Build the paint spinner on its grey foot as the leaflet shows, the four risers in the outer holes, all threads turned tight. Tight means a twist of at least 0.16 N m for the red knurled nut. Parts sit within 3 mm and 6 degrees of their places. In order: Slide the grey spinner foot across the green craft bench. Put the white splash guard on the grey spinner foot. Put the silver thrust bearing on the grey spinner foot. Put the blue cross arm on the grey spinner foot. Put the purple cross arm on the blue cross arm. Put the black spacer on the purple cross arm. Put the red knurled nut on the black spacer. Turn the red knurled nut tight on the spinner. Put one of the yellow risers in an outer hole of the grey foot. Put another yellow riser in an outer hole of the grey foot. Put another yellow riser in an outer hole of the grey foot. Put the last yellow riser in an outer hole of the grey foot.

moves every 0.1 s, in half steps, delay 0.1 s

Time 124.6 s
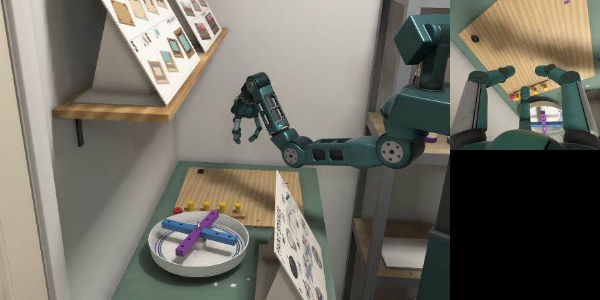C523 R519671663496600508546509412041t500471653i525515652m475515652e563663614

R500538500e500540500
R500542500e500542500
R500542500e500542500
R500542500e500540500
R500538500e500538500
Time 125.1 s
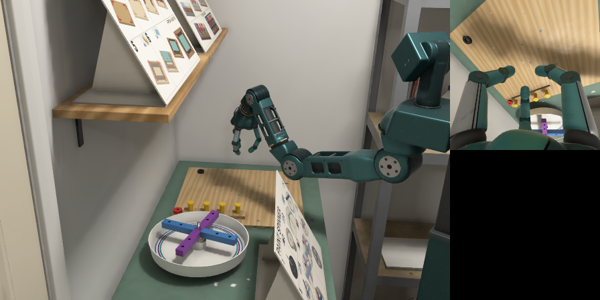C523 R519681663496600508546509412041t500471653i525515652m475515652e563674614

R500538500e500538500
R500538500e500538500
R500536500e500536500
R500536500e500536500
R500536500e500536500
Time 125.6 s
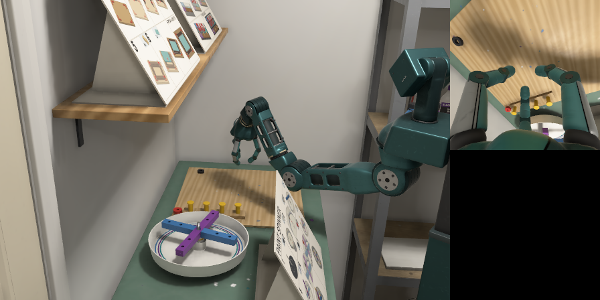C523 R519692663495600508546509412041t500471653i525515652m475515652e563686614

R500536500e500536500
R500532500e499534502
R500526500e497530503
R500518500e497522501
R500510500
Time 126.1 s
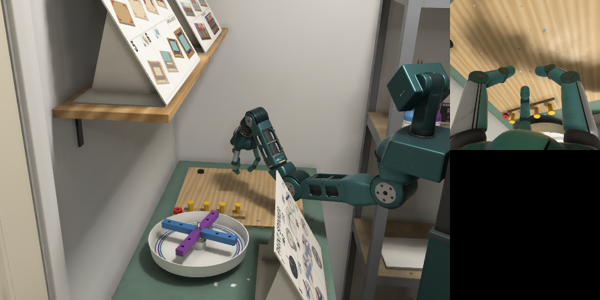C523 R519700663495600508546509412041t500471653i525515652m475515652e563693614

R501506498
hold
R500502500
hold
hold
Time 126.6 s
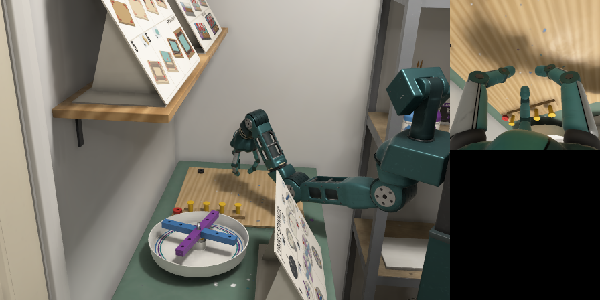C523 R519702663496600508546509412041t500471653i525515652m475515652e563695614

R494488506503498503500
R483474516508498507500
R464470535517494512500
R444476552526492518500
R432482565535490523500
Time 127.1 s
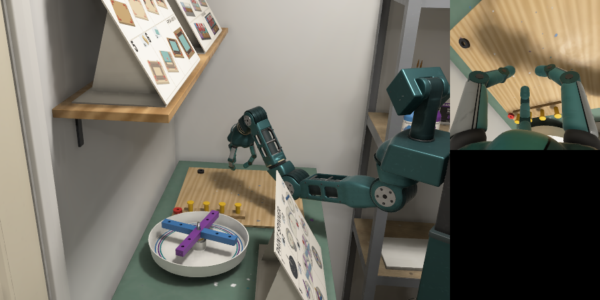C523 R513697668489598516548519415041t500471653i525515652m475515652e562692614

R426490569538488526500
R423496573538488526500
R425498573537488528500
R428500572537488528500
R431504567536488526500
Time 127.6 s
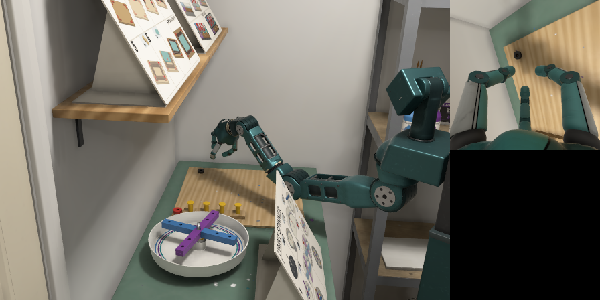C523 R493694688466583543548555432041t500471653i525515652m475515652e562692614

R435506562533490523500
R442508558531492522500
R454510547526492518500
R467510534519494514500
R480506519512496510500
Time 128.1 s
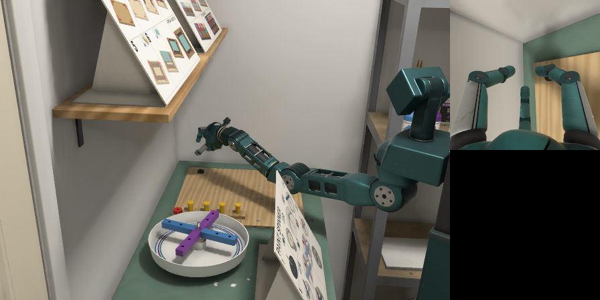C523 R478695703449563559541578452041t500471653i525515652m475515652e562687617

R491504508
hold
R500502500
R500502500
hold
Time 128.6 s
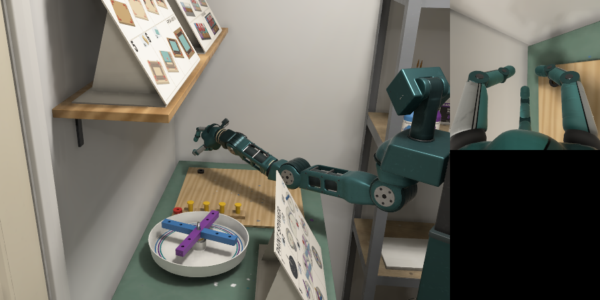C523 R476696705446559560539581456041t500471653i525515652m475515652e562683618

hold
R500502500
R500510500e500512500
R500526500e500530500
R500544500e500544500
R500548500e500546500
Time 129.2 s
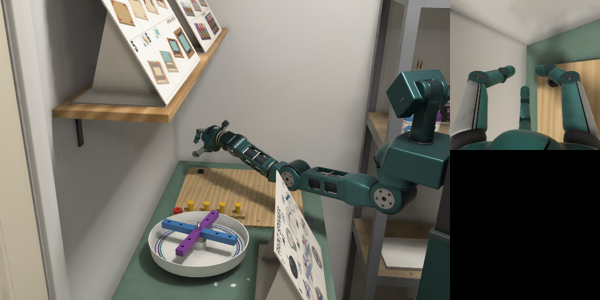C523 R476700705446559560539581456041t500471653i525515652m475515652e562689618

R500546500e500542500
R500534500e500536500
R500518500e497522501
hold
hold
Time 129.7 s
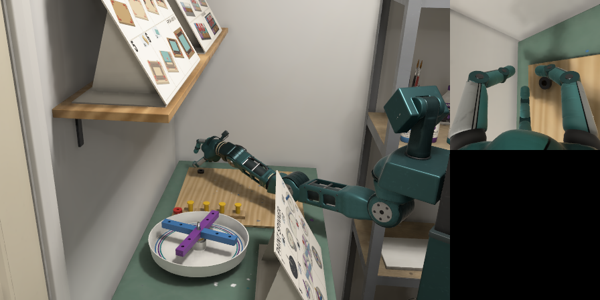C523 R476709705446559560539581456041t500471653i525515652m475515652e562696618

hold
hold
R501514498
R499526496
R499536497
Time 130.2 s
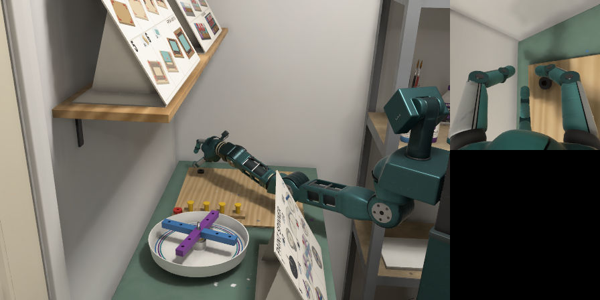C523 R476709705446559560539581456041t500471653i525515652m475515652e562697617

R501534498500498500500
R502530501
R500520500
hold
hold
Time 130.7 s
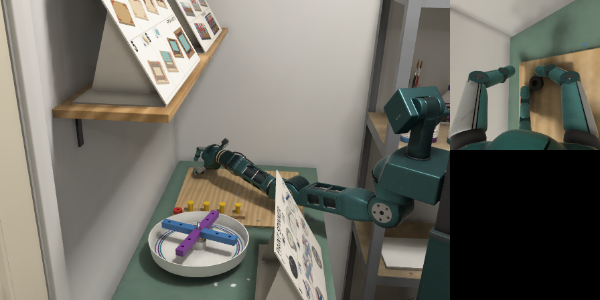C523 R476717704446559560539581456041t500471653i525515652m475515652e563700617

R500500500
hold
hold
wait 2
Rt500505500i496498500m504498500
R501502498i492495500m508495500
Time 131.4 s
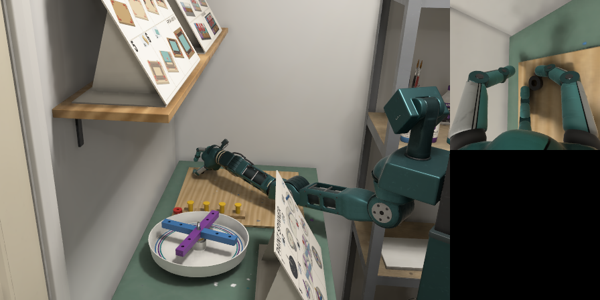C523 R476718704446559560539581456041t500471653i525515652m475515652e563700617

Rt500506500i496498500m504498500
R503504499t500505500i496498500m504498500
Rt500502499i498499499m502499499
R503502499t500505498i493496498m507496498
R501504498t500508497i489494496m511494496
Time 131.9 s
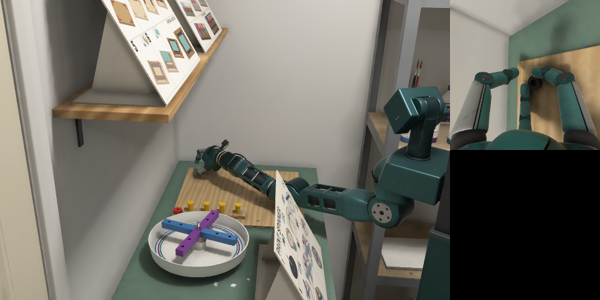C523 R476718704446559560539581456027t500479652i519511652m481511652e563701617

R503504497497502497500t500508497i490494495m510494495
R511500493490504491500t500506498i491495496m508495496
R515500486484504485500t500495502i505503503m494503503
R522498477479506481500
R530498471474508477500t500494503
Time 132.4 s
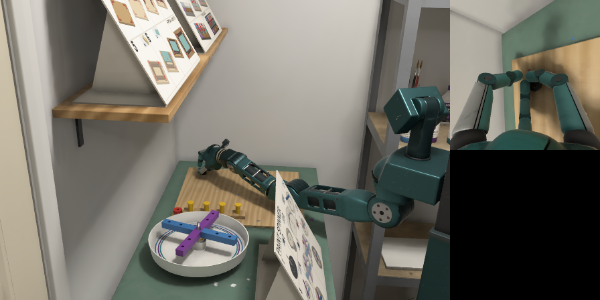C523 R479718702452568556544574449011t500484650i511506649m489506649e563702616

R535504469472510477500i506504503m494503503
R535506467471510479500i505503502m495503503
R535506467473510479500m494503503
R537506468473510479500m495503502
R538502466474510482500
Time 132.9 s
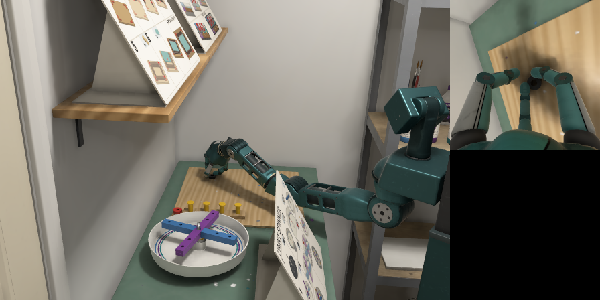C523 R489719693471587540551550429025t500480653i519511653m482511653e561699616

R538502466474512482500
R538502466476512484500
R537502468476510484500i500500501m499501501
R539502468476510484500i499499500m500500501
R539504468475510486500
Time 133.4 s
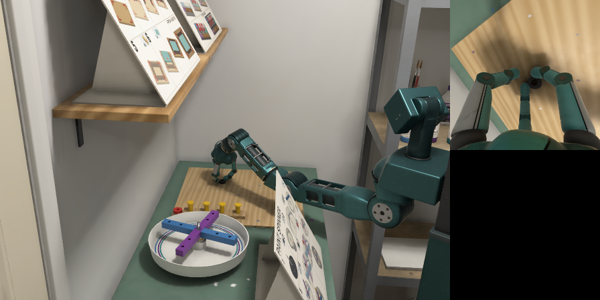C523 R500719682489598519548522415025t500480653i518511653m481511653e560694616

R537504469477510487500
R532504472481508488500m500500499
R522502482486506491500i499499499
R511502491
hold
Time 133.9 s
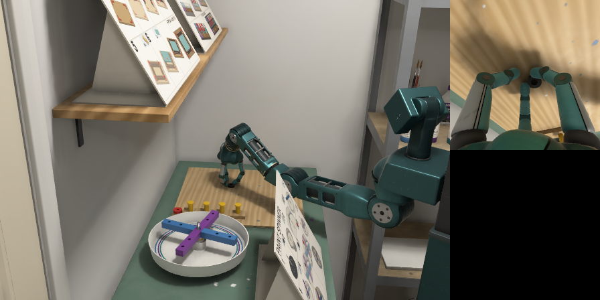C523 R507720676497600505544506410024t500480653i517510653m481511653e561692617

Rm501499500
R500500500
hold
Rm502499500
hold
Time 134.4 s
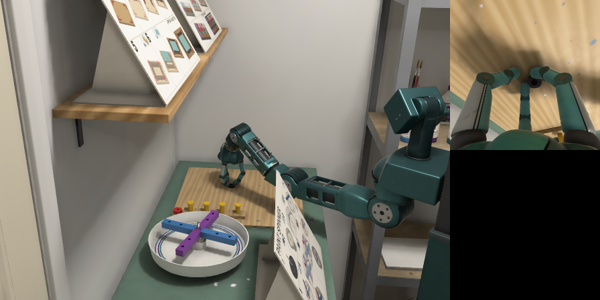C523 R507720675497600505544506410024t500480653i517510652m482511653e561692617

Rt500497500i502501500m499500500
R499498502t500492500i508504500m493504500
R499496504t500491500i509505500m491505500
R499488502i507504500m492504500
R500480500i503502500m497502500
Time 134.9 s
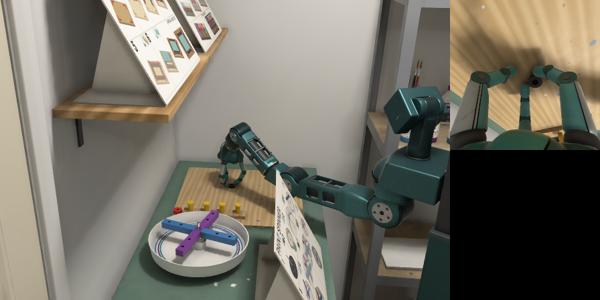C523 R507720676497600505544506410039t500472653i524514652m476514653e561691617

R501466498
R501458498i499500500
R501468498
R501484498
R500496500498500499500
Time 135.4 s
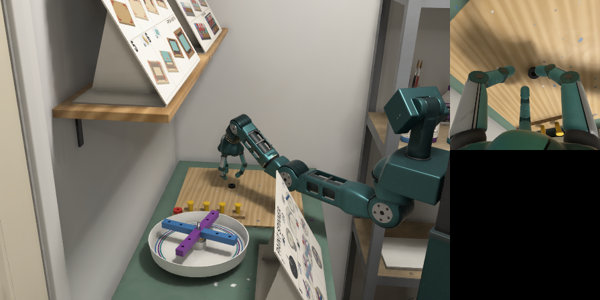C523 R507712675497600505544506410042t500471653i525515652m474515653e560685617

hold
hold
hold
hold
R501486498500502500500t500499500i501501500
R504474495500506500500
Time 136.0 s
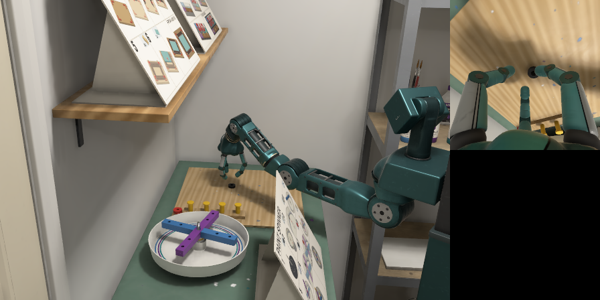C523 R507711676498600504544505410042t500471653i525515652m474515653e560684618

R507484483496516499500
R511508476493526496500
R511540478495524496500
R507560485497516497500
R504558493
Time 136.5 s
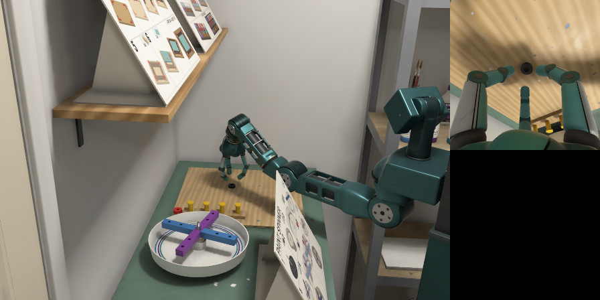C523 R510714671500600501528501404043t500470653i526515652m474515653e559685616

R501538498
R500520500
hold
Rm499500500
hold
Rt500503500i498499500m502499500
Rt500505500i496498500m504498500
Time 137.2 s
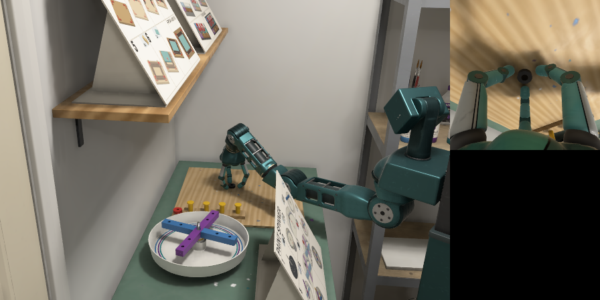C523 R510720671500600501527501404043t500470653i526515652m474515652e559693615

Rt500505500
Rt500505500i496498500m504498500
R502502501t500505500i496498500m504498500
Rt500505500i496498500m504498500
Rt500505500i496498500m504498500
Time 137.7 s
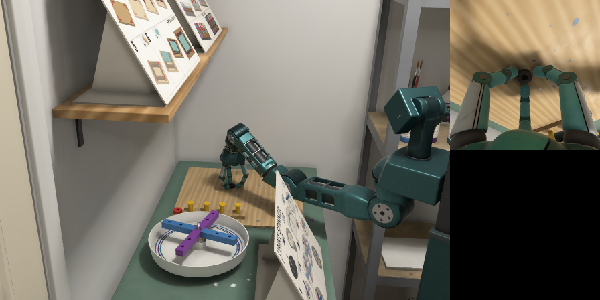C523 R510720671500600501527501404032t500477653i522513652m478512652e559693615

Rt500505500i496498500m504498500
Rt500505500i496498500m504498500
Rt500501500i496497500m501500500
Rt500503498i497498498m503498498
Rt500506497i493496496m508496496
Rt500510495i490494494m512493494
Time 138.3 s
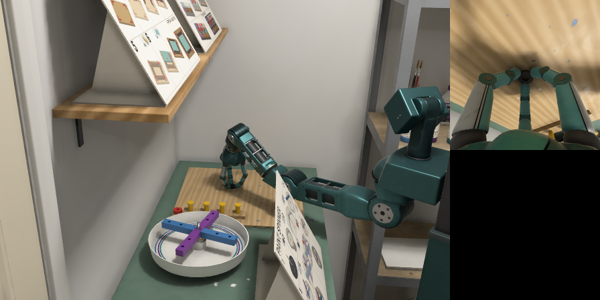C523 R510720671500600501527501404023t500482653i518510653m481511653e559693615

hold
hold
hold
R501490498
R503476497
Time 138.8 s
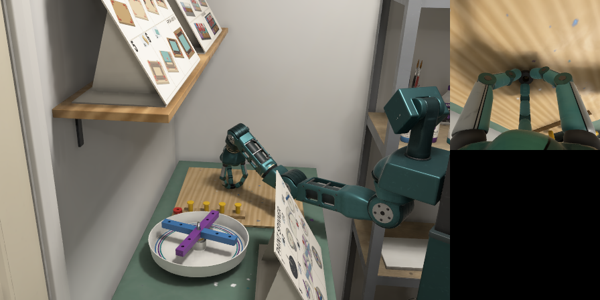C523 R510720670500600500527500404021t500483652i517510652m482510652e559693615

R512458487
R524452478
R533462468
R536474465
R530490471
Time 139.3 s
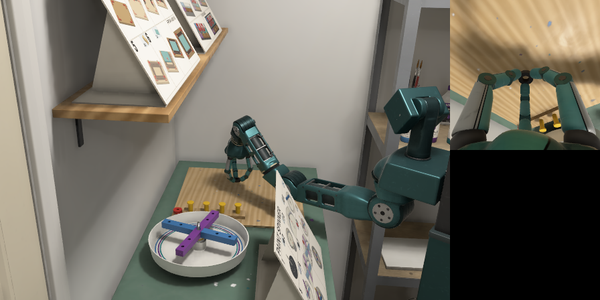C523 R516710664500600501527501404021t500483652i517510652m482510652e559696615

R518502483
R509506490
R503502497
hold
hold
hold
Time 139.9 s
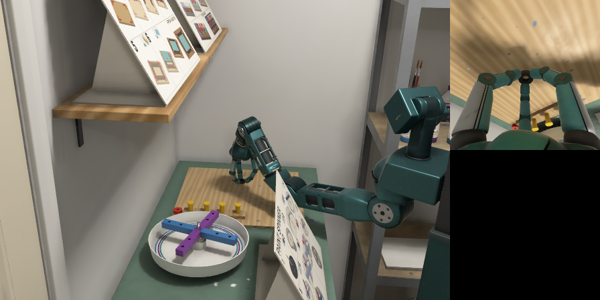C523 R519711662500600501527501404021t500483652i517510652m482510652e560699614

R500496500
R500490500e500488500
R500480500e500480500
R500474500e500474500
R500468500e500468500
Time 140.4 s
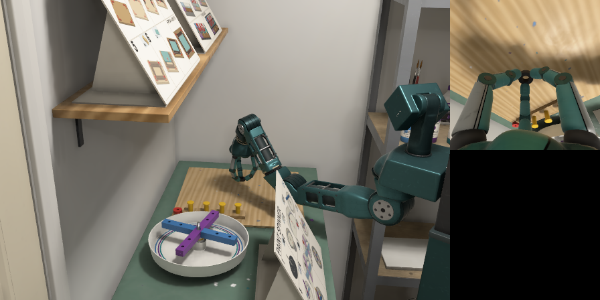C523 R519708662500600501527501404021t500483652i517510652m482510652e560697614

R500458500e500458500
R500452500e500452500
R500446500e499448502
R500450500e499452502
R500456500e499458502
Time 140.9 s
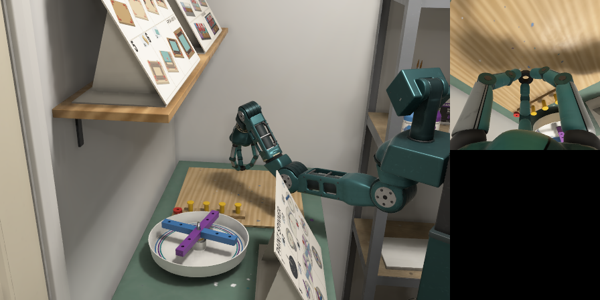C523 R519694662500600501527500404021t500483652i517510652m482510652e560683614

R500466500e500466500
R500464500t500508497i490496496m511493495e500464500
R500462500i490496496m511493495e500462500
R500462500i490496496m511493495e500462500
R500464500i490496496m511493495e502464501
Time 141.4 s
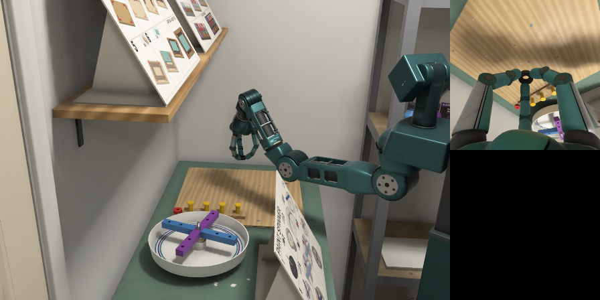C523 R519685662500600501527501404021t500483652i517510652m482510652e559675614

R500460500i490496495m511493494e500460500
R500458500i490496495m511493494e500458500
R500458500i490496495m511493494e500458500
R500460500i490496496m511493495e500460500
R501462498i490496496m511493495e500462500
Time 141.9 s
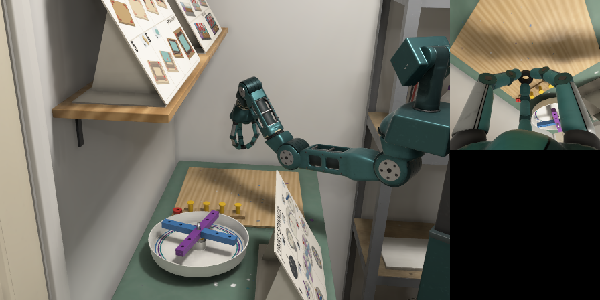C523 R519674662500600501527501404021t500483652i517510652m482510652e560662614

R500458500i490496496m511493495e500458500
R500456500i490496496m511493495e500458500
R500460500i490496496m511493495e500462500
R500464500i490496495m511493494e500464500
R500466500i490496495m511493494e502466501
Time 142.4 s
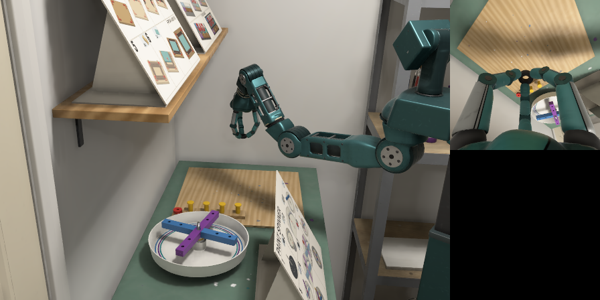C523 R519664662500600501527501404021t500483652i517510652m482510652e559654614

R500464500i490496495m511493494e502464501
R500460500i490496496m511493495e500460500
R500458500i490496496m511493495e500458500
R500458500i490496496m511493495e500458500
R500458500i490496496m511492494e500458500
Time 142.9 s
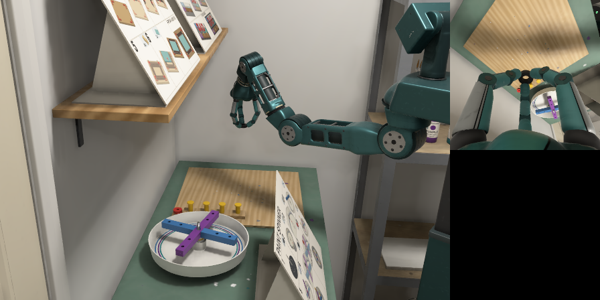C523 R519654662500600501527501404021t500483652i517510652m482510652e560643614

R500458500i490496496m511492494e500458500
R500458500i490496496m511492494e500460500
R501464498i490496496m511492495e500464500
R501462498i490496496m511492495e502462501
R500456500i490496496m511492495e500456500
